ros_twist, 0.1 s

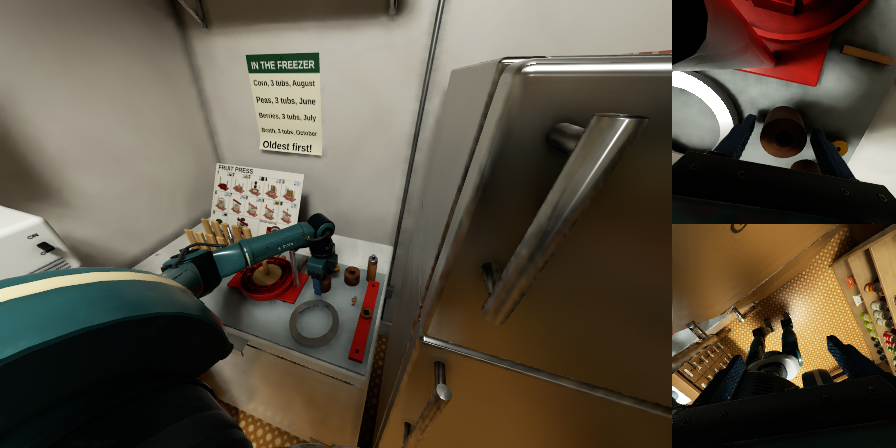R 282 -176 516, 0 1 -100, -9 -100 -1, 110. L 489 361 38, 0 0 -100, 96 27 0, 74. Base. Head 34 34. Camera 103 50 585, 69 47 -55, 56 -83 0

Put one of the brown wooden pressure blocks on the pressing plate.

right_twist: {linear: {x: 0.000, y: 0.000, z: 0.000}, angular: {x: 0.00, y: 0.00, z: 0.00}}
right_gripper: {position: 0.110}
left_twist: {linear: {x: 0.000, y: -0.001, z: 0.003}, angular: {x: 0.00, y: 0.00, z: 0.00}}
left_gripper: {position: 0.036}
cmd_vel: {linear: {x: 0.000, y: 0.000}, angular: {z: 0.00}}
head: {pan: 0.00, tilt: 0.00}
